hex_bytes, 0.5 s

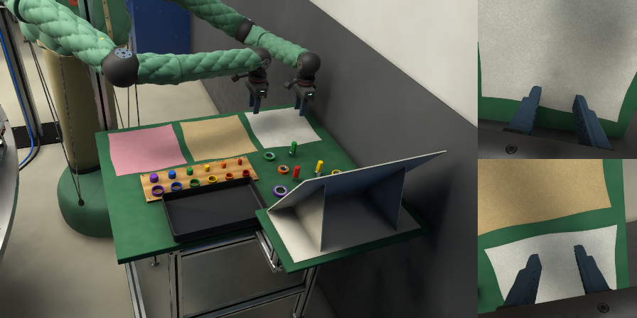R 123 892 1382, 0 100 0, -33 -1 94, 42. L 314 916 1422, -1 100 0, -29 0 96, 40. Base. Camera 1771, 5 64 76, 100 -7 0

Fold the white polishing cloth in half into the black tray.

86F7B78028008008009EB7FE803801800800800A2E7FD805803
